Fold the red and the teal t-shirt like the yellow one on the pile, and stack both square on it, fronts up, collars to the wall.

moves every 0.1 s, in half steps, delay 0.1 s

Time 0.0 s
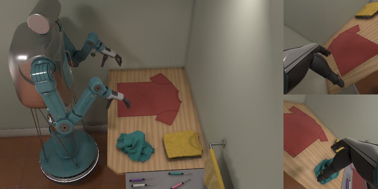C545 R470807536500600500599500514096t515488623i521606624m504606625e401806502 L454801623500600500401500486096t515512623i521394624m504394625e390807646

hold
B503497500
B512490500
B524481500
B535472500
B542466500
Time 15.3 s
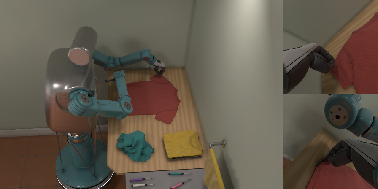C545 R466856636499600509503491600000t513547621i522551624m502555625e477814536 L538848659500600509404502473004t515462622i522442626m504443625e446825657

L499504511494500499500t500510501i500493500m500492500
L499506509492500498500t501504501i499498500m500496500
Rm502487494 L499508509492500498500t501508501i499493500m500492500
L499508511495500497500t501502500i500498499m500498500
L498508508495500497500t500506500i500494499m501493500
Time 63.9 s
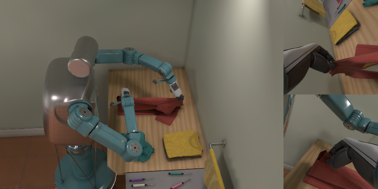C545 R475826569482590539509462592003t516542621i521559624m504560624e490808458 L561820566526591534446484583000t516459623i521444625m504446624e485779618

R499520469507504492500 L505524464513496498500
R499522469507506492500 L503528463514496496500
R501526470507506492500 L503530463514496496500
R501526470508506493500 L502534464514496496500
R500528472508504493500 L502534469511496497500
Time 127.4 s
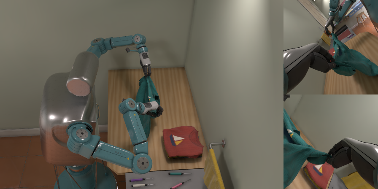C545 R523795511531594514587466537002t515543621i521560624m504559624e504792433 L511795593510597476463526589000t517457623i522444625m505448623e435777640

hold
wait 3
R500494500 L501494503498496499500
R501490498499502497500 L500490507497492498500
R501486498500502496500e504486498 L499486509495490497500
R501484498503502495500 L498486508495488497500
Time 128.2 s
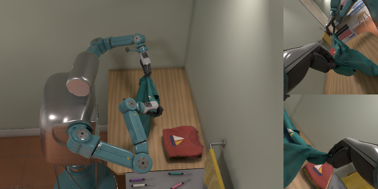C545 R523794511532594513586465536002t515543621i521560624m504559624e504791433 L512794594512596475460527587000t517457622i522444625m505448623e433776641

R499484497503502495500 L499484509497486498500
R499484497503502495500 L499482509496486495500m500503499
R501480498501502494500 L500480512496486495500
R502480497501502494500 L499480511496486495500i498513495
R502480497501502494500 L500480512493484496500
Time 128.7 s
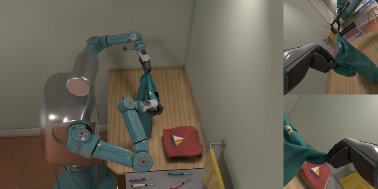C545 R524789510537592514585460534002t515543621i521560624m504559624e505788433 L512789597518595473450532581000t516457622i522444625m505448623e427773642

R502480497504502493500 L500480512493484496500t501485494
R502478497504502493500 L499478513494484494500
R502478497502504492500 L499478513494484494500
R502476497501504494500 L498478512494482494500i498514495
R501478498501502494500 L499478513496482495500
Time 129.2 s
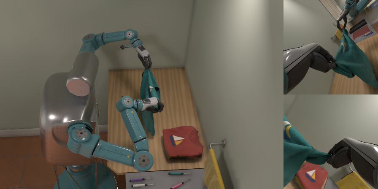C545 R524784509543589516583454531002t515543621i521560624m504560624e506786434 L512783600526592471441539571000t516457623i522444625m505448624e420770643

R502478497502502492500 L499478513496484495500
R502478497502502492500 L500478512493484496500t502484493i499514494m500504498
R502478497504502493500 L499478511493484496500
R501480498503502495500 L499480511496484495500
R501482498501502494500 L499482511496486495500
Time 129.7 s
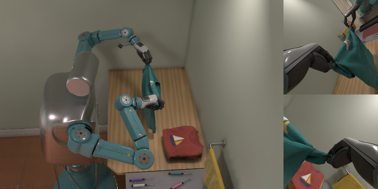C545 R525778509549586517581448528002t515543621i521560624m504560624e506783434 L512778603534590472433544559000t515457623i521444625m504448624e413767643

R501482498501502494500t502512496 L500482512496486495500
R501484498503502495500 L499484509496488495500
R502484497503502495500 L499484509495488497500
R502486497t502512495i500488496m500496498 L500486507495488497500
R501488498500502496500 L500488507498490496500
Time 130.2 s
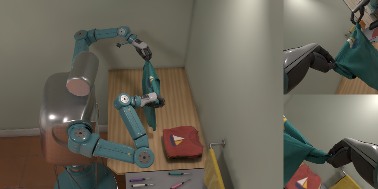C545 R526773508553583518579444526002t515544622i521560625m504560624e507781434 L512773605540587472428549549000t515457623i521444625m504448624e409764642

L500492504
R500498500
hold
hold
hold
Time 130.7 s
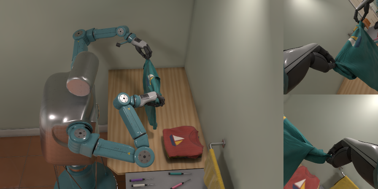C545 R526772508555582517578443525002t515544622i522560625m504560624e507781435 L512772606543586473427550546000t515457623i521444625m504448623e408764642

hold
hold
Le502508504
Re500494496
Re500492496 Le504512500
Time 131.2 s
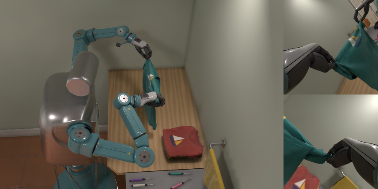C545 R526772508555582517578443525002t515544622i522560625m504560624e507781434 L512772606543586473427551546000t515457623i521444625m504448623e408764642

hold
hold
hold
Re499500502 Le502508501
hold
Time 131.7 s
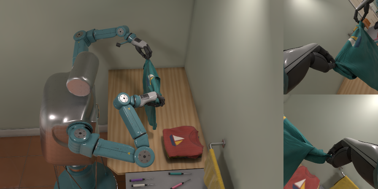C545 R526772508555582517578443525002t516544622i522560625m504560624e507780434 L512772606543586473427550546000t515457623i521444625m504448623e409766643

L500498500500498500500
hold
Le502504501
hold
Le502502501
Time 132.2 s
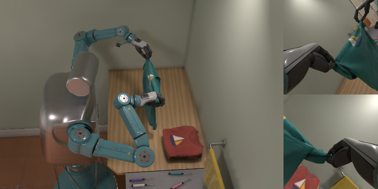C545 R526772508555582517578443525002t516544622i522560625m504560624e508780434 L512772606543586473426550545000t515457623i521444625m504448623e409767643

Le500500500
Le500500500
Le500500500
Le500500500
Le500500500
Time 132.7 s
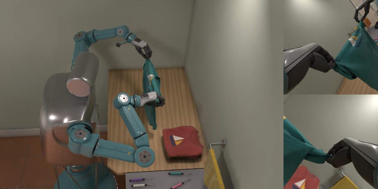C545 R526772508555582517578443525002t516544622i522560625m504560624e508780434 L512772606543586473426550545000t515457623i521444625m504448623e409767643

Le500500500
Le500500500
Le500500500
Le500500500
Le500500500
Le500500500
Le500500500
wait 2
L501498503
R505498512 L506492510498498499500
R510494527 L512486519499496497500
R514492536 L517482526499494497500
R518492538 L518478529499492497500
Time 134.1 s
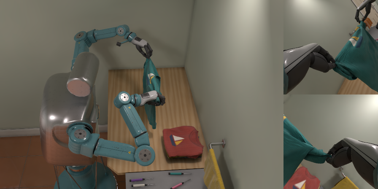C545 R527771512555582517578443525002t516544622i522560625m504560624e508779438 L514770609544586474426551544000t515457623i521444625m504448623e411767643

R521494540 L522476531498492496500
R522492542 L523476532498492496500
R524492543 L525478533499490495500
R527492541503498499500 L528478532499490495500
R530494536 L531480530499490495500
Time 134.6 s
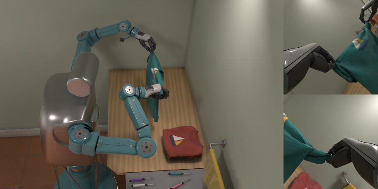C545 R533769522554582517578443525002t515544622i522560625m504560624e509778447 L520764617549584476425554537000t515457623i521444625m504448623e415766643

R532494532e502488517 L536482525499490495500
R536494525e501476505 L539488520499490497500
R540496518e502472497 L542490515499494497500
R545496514e500480496 L544494511
R546498512 L546496512
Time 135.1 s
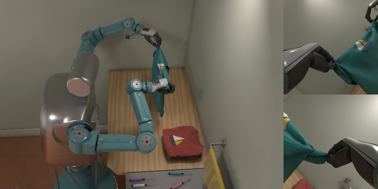C545 R542768529555582518578443525002t516544622i522560625m504560624e510773448 L530760623553582478424557531000t515457623i521444625m504448623e424765643

R549496512 L548496513500498500500
R549498512 L549496512
R551498511 L551496511
R551498511 L551496511
R552498509 L551494511
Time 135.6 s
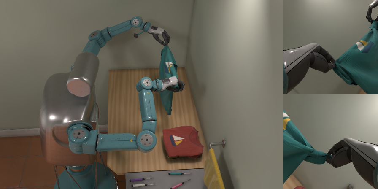C545 R555768533554582518578443525002t516544622i522560625m504560624e509772451 L543759626553582478424557531000t515457623i521444625m504448623e437764640

R552498509 L551496511
R551498511 L552496509
R550498510e499488513 L551498508e551486479
R549498507 L548498509
R547498506 L546498508
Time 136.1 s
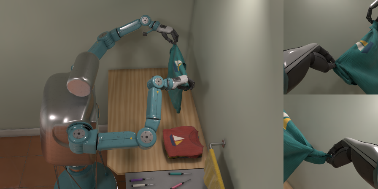C545 R569767535554582518578443525002t516544622i522560625m504560624e509770454 L556759628553582478424557531000t515457623i521444625m504448623e451761634

R546500508 L544498507
R544500507 L542498508
R538500506 L540498507
R535498504 L534500505
R521498503 L521500503
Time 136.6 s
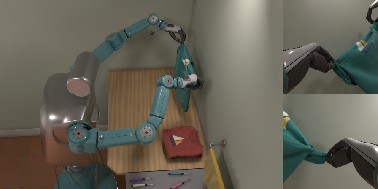C545 R580767537554582518578443525002t516544622i522560625m504560624e509769459 L567758630553582478424557531000t515457623i521444625m504448623e464758625

hold
hold
hold
hold
hold
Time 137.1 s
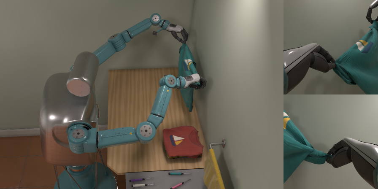C545 R582767537555582518578442525002t516544622i522560625m504560624e509769460 L569758631553582478424557531000t515457623i521444625m504448623e466757624

L500500500
R500500500
hold
hold
hold
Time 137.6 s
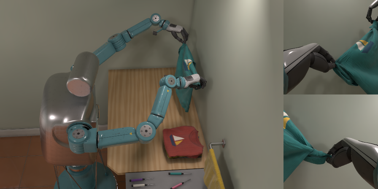C545 R582767537555582518578442525002t516544622i522560625m504560624e509769460 L569758631553582478424557531000t515457623i521444625m504448623e466757624

hold
hold
hold
hold
hold
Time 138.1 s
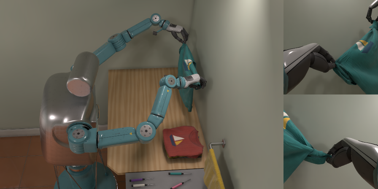C545 R582767537555582518578442525002t516543622i522560625m504560624e509769460 L569758631553582478424557531000t515457623i521444625m504448623e466757624

hold
hold
hold
hold
hold
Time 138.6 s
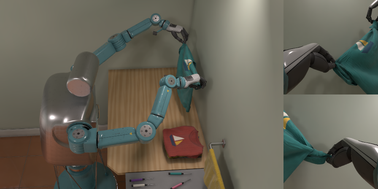C545 R582767537555582518578442525002t516543622i522560625m504560624e509769460 L569758631553582478424557531000t515457623i521444625m504448623e466757624

hold
hold
hold
hold
hold
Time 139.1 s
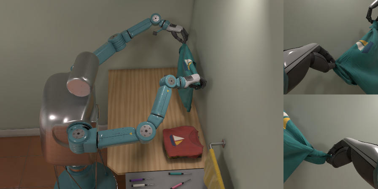C545 R582767537555582518578442525002t516543622i522560625m504560624e509769460 L569758631553582478424557531000t515457623i521444625m504448623e466757624

hold
hold
Le508508498
hold
Le510518494
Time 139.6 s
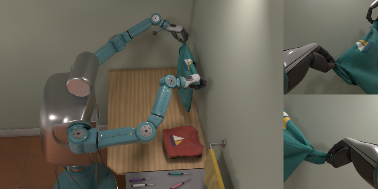C545 R582767537555582518578442525002t516543622i522560625m504560624e509769460 L569758631553582478424557531000t515457623i521444625m504448623e466759624

hold
Le514516492
Le516516488
Le519516488
hold
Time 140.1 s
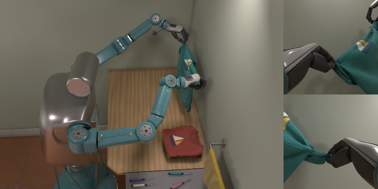C545 R582767537555582518578442525002t516543622i522560625m504560624e509769460 L569758631553582478424557531000t515457623i521444625m504448623e470763621

Le513512489
Le518512485
R500502500
R500516500 L500510500e508514493
R500532500 L500518500
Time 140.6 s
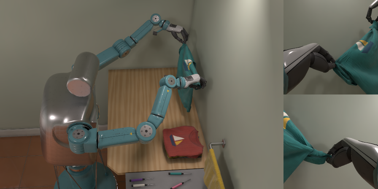C545 R582768537555582518578442525002t516543622i522560625m504560624e509770460 L569759631553582478424557531000t515457623i521444625m504448623e473766619

R500540500 L500524500
R500542500 L500524500
R500540500e501518491 L498524499
R499542502 L498526499
R500540500 L500526500
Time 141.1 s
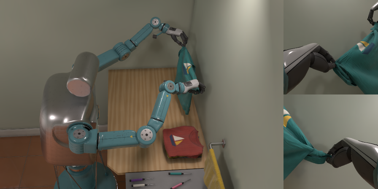C545 R582779537555582518578442525002t516543622i522560625m504560624e509775458 L569765630553582479424557531000t515457623i521444625m504448623e472772620

R498540499499500502500 L500526500
R498538499 L498528499
R498536499 L497528501
R496530500 L496528500
R492526498500502500500 L489526499
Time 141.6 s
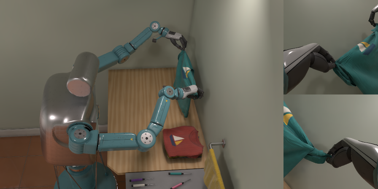C545 R582788537554582518578443526002t516543622i522560625m504560624e508781457 L569773630553582479424557531000t515457623i521444625m504448623e470779621

R483522497 L480524498
R474520497 L470522499
R466518495 L461524496
R462518494e499514478 L453524494
R458520492e499514478 L448526494
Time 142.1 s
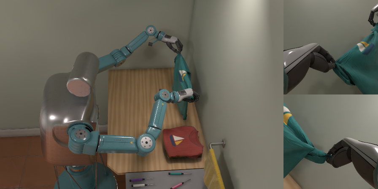C545 R575794536554582518578443525002t516543622i522560625m504560624e508786453 L560779629553582479424557531000t515457623i521444625m504448623e462790625

R457522494e498516480 L449528496
R460526493 L452534495
R462530494 L453538494
R462534494 L453542494
R462536494 L452544495
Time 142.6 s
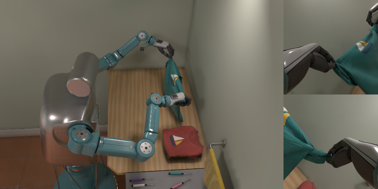C545 R564801534554582518578443525002t516543622i522560625m504560624e506791449 L547788628553582479424557531000t515457623i521444625m504448623e448801629

R460540493 L452548495e437530510
R460542493 L450550495
R460544493 L448554494
R460544493 L448556494
R458546492 L450556495
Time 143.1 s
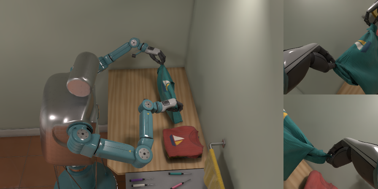C545 R554812533554582518578443525002t516543622i522560625m504560624e503800445 L534801626553582479424557531000t515457623i521444625m504448623e431809630

R457546494e488526489 L450556495
R459546495e487524490 L448556494
R460544493e486524492 L448556494
R460544493499500502500 L450554495501502503500
R460542493498498503500 L453552494502504504500
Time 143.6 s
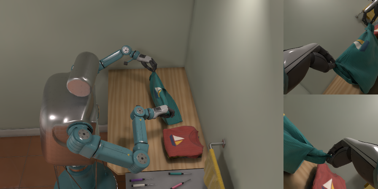C545 R543823531554582517578443525002t516543622i522560625m504560624e500807443 L521816625553582479424557531000t515457623i521444625m504448623e416818625

R462540494497498505500 L453552494503506506500
R462542494497498510500 L453552494502508508500
R465540494497498510500 L455552495504508509500
R465540494497498510500 L455552495504508509500
R465540494498498508500e490514497 L455550495504508509500
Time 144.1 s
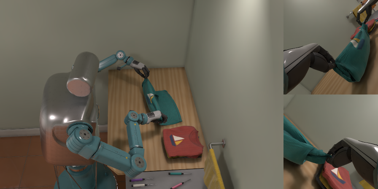C545 R533834529548586516582449528002t516543622i522560625m504560624e496812441 L509830623546586478423551537000t515457623i521444625m504448623e406822621

R465538494498500508500 L456548496504506509500
R466534495498500508500 L459546495504506509500
R465534496497498510500m501496499 L459542495505506507500
R468530496495498509500 L462538494503508506500
R471530495496498507500 L464534495502508508500
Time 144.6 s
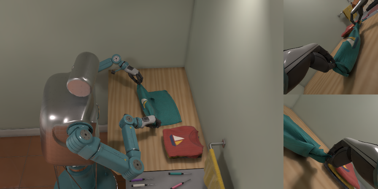C545 R523843528541590514585456530002t516543622i522560625m504560624e493817440 L497841622539590479422545544000t515457623i521444625m504448623e398823617

R472526496498498508500t502513495 L465530496504506509500
R472524496498500508500i499488496 L466530495505504507500
R475520495498500508500m500495498e496506500 L469526494503504506500
R477520496498500508500e496504500 L471524495503504506500
R480518495496500507500 L472522496505504507500
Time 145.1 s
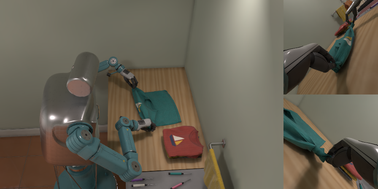C545 R517850526535593513587463531002t516543622i522559625m505559624e490819440 L489849621532592480421538548000t515457623i521444625m504448623e392823615

R477518496497500505500t501514494i499488495 L472520496505504507500
R479516497499500506500 L474518497503504506500
R481514496499500506500 L476516498501504505500
R483512497497500505500 L477514496502504504500
R483512497497500505500 L479512497504504505500
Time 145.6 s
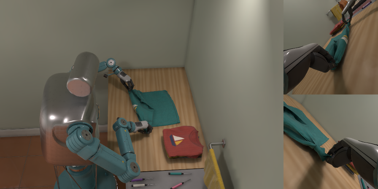C545 R511854525530595511589468532002t516542622i522559625m504559624e488821440 L482853620527595482421533552000t515457623i521444625m504448623e388822613

L488508498502502504500
hold
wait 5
Rt501512495i498489496 Lt502486494i499512495m500503499
Rt500503499i499495499m500499500 Lt501495498i499506497m500498500
Rt500492501i499502500m500503501 Lt500505501i500499500m500494502
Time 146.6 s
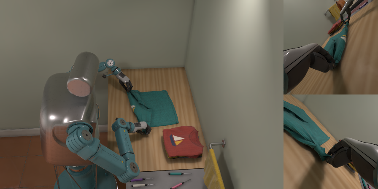C545 R510855525529595510589469532002t515542622i521559625m504559624e488822440 L480854619525595483421531553000t515457623i521444625m504448624e387822613

Rt500488502i500504500m500504501 Lt500509502i500497500m500493502
Rt500488502m500505501 Lt500510502i500496500m500494501
Rm500503500 Li500497500
Rt500497500m500501500 Lt500502500m500499500
hold
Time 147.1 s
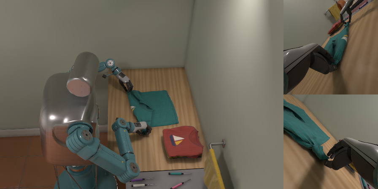C545 R510855525529595510589469532019t515529624i521563625m504564625e488822440 L480854619525595483421531553011t515466624i521441625m504440625e387822613

Rt500497500i500504500m500504500 Lt500503500i500496500m500496500
hold
hold
Lm500499500
Rt500495500i500504500m500504500 Lt500505500i500496500m500496500
hold
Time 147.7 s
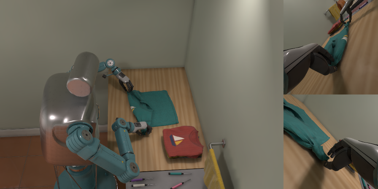C545 R510855525529595510589469532026t515527624i521567625m504568625e488822440 L480854619525595483421531553017t515469624i521437625m504437625e387822613

hold
hold
R499496497t500498500i500503500m500502500 L498492503t501504500i500496500m500496500
R498486492t500498500 L493480508
R498476487t500496500i500504500m500504500 L491470511t500504500i500495500m500496500
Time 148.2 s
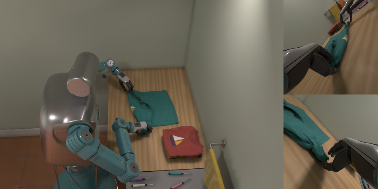C545 R510854525529595510589469532035t515522624i521572625m504572625e488822439 L480853620525595483421531553029t515475625i521431625m504431625e387821614

R498472487 L493468512500498500500t500505500i500495500m500495500
R501472491499500502500t500497500i500503500m500503500e513488498 L496468511502494504500
R500472496499502506500t500498500e513486505 L499468509503490506500
R503472499498506508500e513488514 L500468507504488509500t500502500i500498500m500498500
R501472503497506510500 L500468507506486510500i500499500
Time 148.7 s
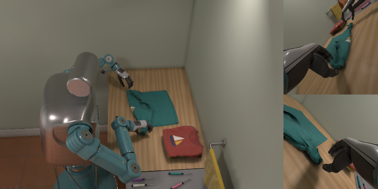C545 R510847523527596510591472532043t515518624i521576625m504576625e491819440 L479845623523596485418527550040t515480624i521426625m504426625e386817617

R502472504496506511500 L503472506506484510500t500502500i500499500
R504472505498506512500 L505474507504484509500
R503474506498508512500 L506476506504486509500i500499500m500499500
R504476509496506511500 L506478506506486510500
R503480511497506510500 L509482505506486510500t500501500i500499500
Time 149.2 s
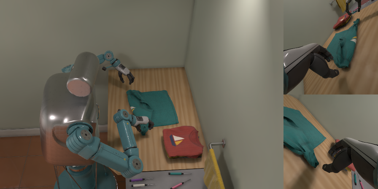C545 R510840524517598505595482527044t515518624i521576625m504576625e493817446 L479838625516598492410517539043t515482624i521424625m504424625e386813621

R505482512497506510500 L510488503504486509500
R504484514498504508500 L511492501503488506500
R505488515498504508500 L511496501503490506500
R503492511499504506500 L509498501502494504500
hold
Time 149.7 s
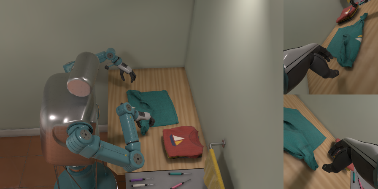C545 R511836527509600503597491523044t515518624i521576625m504576625e494815452 L482836626509600498405509530044t515483624i521424625m504424625e388810624

hold
L500500500500500500500
L500500500
hold
Le513528485
Le532560468
